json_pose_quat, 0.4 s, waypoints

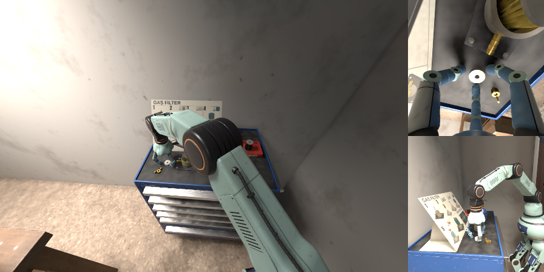R 548 301 16, 0 1 -100, -92 39 0, 44, tips 0 -30 147, 26 15 147, -26 15 146. Base. Camera 55 194 589, 75 -14 -65, -18 -98 0
{"arm": {"position": [0.548, 0.301, 0.016], "rotation": [0.002, -0.552, 0.834, 0.002], "gripper": 0.044, "thumb": [0.000, -0.030, 0.147], "index": [0.026, 0.015, 0.147], "middle": [-0.026, 0.015, 0.146]}, "base": [0.000, 0.000, 0.000]}

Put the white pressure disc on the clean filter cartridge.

{"arm": {"position": [0.548, 0.301, 0.014], "gripper": 0.029, "thumb": [0.000, -0.021, 0.147], "index": [0.018, 0.011, 0.147], "middle": [-0.020, 0.012, 0.146]}}
